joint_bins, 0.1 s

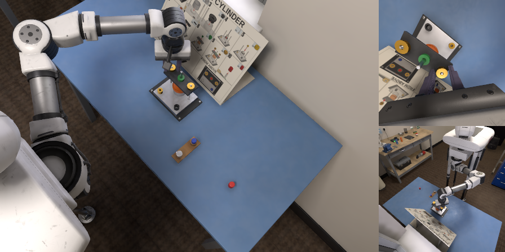R joints -67 105 90 102 75 87 -83, 725 132 126, 1 0 -100, -76 65 0, 32. Torso joints 632. Base. Camera 304 -289 1021, 32 23 -92, 72 -69 8

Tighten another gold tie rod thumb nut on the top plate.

128 131 131 128 125 124 91 75 128 128 128 128
